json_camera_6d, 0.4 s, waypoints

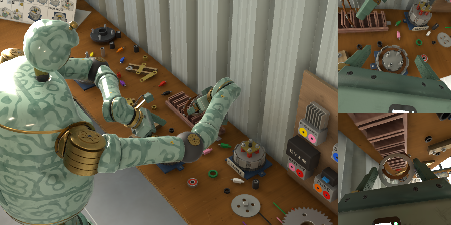R 117 -22 1974, -34 22 91, -83 38 -41, 90. L -11 70 1835, 76 38 53, 22 61 -76, 110. Base. Camera 1363, -4 -76 -65
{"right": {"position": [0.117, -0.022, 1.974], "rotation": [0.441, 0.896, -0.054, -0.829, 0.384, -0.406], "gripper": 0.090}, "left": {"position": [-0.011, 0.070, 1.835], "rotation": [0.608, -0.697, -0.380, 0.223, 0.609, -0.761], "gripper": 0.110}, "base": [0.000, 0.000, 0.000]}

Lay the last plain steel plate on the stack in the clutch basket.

{"right": {"position": [0.117, -0.045, 1.904], "rotation": [0.478, 0.855, -0.199, -0.834, 0.371, -0.409], "gripper": 0.084}, "left": {"position": [-0.012, 0.001, 1.885], "rotation": [0.560, -0.809, 0.179, 0.573, 0.221, -0.789], "gripper": 0.110}, "base": [0.000, 0.000, 0.000]}
